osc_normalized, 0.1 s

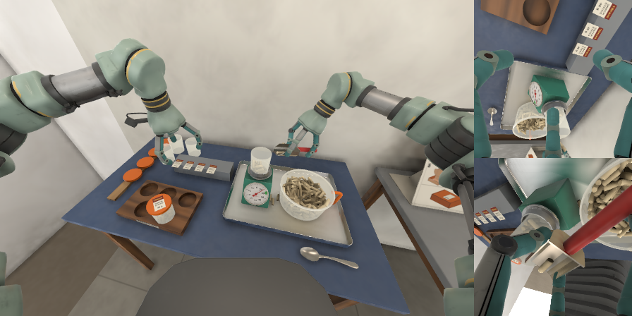R 599 -207 1014, 2 43 -90, -92 -35 -19, 88, tips 0 -11 147, 67 40 145, -53 42 145. L 514 180 1068, 16 -7 -99, 80 60 9, 96, tips 0 56 146, 48 -28 146, -49 -28 146. Base. Head 0 40. Camera 112 0 1369, 76 0 -65, 0 -100 0

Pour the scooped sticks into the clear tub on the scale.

[0.031, 0.073, 0.034, -0.026, 0.001, 0.023, -0.04, 0.000, 0.000, 0.000, 0.000, 0.000, 0.000, 0.000, 0.000, 0.000, -0.001, 0.003, 0.000, 0.000, 0.000, 0.000, -0.36, 0.000, 0.000, 0.000, 0.000, 0.000, 0.000, 0.000, 0.000, 0.000, 0.000, 0.000, 0.000, 0.000, 0.000]
